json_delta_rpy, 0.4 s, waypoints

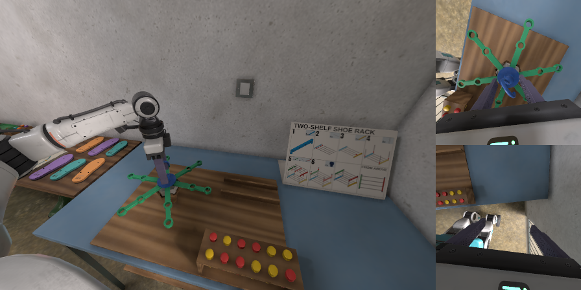R 310 -320 320, 0 0 -100, 0 -100 0, 128. L 413 390 167, 0 0 -100, 74 67 0, 62. Base. Camera 150 39 551, 75 37 -55, 44 -90 0

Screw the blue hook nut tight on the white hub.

{"right": {"position": {"x": 0.1, "y": -0.1, "z": 0.2}}, "left": {"position": {"x": 0.0, "y": 0.1, "z": 0.1}, "rotation": {"roll": -0.1, "pitch": 0.2, "yaw": 0.0}, "grip": 0.11}, "base": {"forward": 0.1, "left": 0.0, "turn_left": 0.0}}
